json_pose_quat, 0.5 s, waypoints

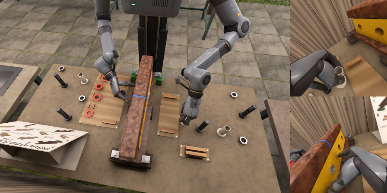R 435 -49 113, 0 87 -50, 99 -7 -11, 67, tips 17 -10 123, 29 103 125, 6 44 75, -13 40 67. L 518 231 97, 2 -9 -100, -100 -2 -1, 23, tips 17 -26 123, 25 -65 125, 6 -67 124, -13 -42 57. Base. Camera 840 87 795, -51 -8 -86, -15 99 0
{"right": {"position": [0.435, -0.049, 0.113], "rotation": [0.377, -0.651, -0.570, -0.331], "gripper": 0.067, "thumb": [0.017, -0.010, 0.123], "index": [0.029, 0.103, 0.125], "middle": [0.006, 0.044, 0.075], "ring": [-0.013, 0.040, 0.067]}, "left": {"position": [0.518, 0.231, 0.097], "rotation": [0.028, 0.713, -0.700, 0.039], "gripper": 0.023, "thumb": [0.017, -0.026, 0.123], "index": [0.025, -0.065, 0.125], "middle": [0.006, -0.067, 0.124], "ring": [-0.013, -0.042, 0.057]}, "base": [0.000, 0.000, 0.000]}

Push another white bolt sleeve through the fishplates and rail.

{"right": {"gripper": 0.068, "thumb": [0.016, -0.011, 0.122], "index": [0.029, 0.104, 0.124], "middle": [0.006, 0.044, 0.073], "ring": [-0.013, 0.039, 0.068]}, "left": {"position": [0.520, 0.203, 0.061], "rotation": [0.028, 0.709, -0.703, 0.036], "gripper": 0.009, "thumb": [0.019, -0.041, 0.120], "index": [0.024, -0.057, 0.122], "middle": [0.006, -0.060, 0.122], "ring": [-0.013, -0.041, 0.057]}}
